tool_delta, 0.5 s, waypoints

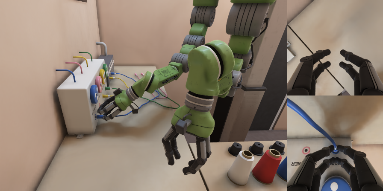R -174 404 594, -81 58 -5, 6 0 -100, 3, tips 18 -8 146, 18 11 146, -18 5 145, -18 -5 145. L 105 337 283, -15 97 -21, -78 1 62, 24, tips 18 20 146, 18 -20 147, -18 -20 147, -18 20 146. Base. Camera 474, 1 47 89, 100 -2 0

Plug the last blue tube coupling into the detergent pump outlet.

R493499509500499500497t500522488i500469482m500472482r500528482 L500500500500500500501t500500500i500500500m500500500r500501500 B500500500
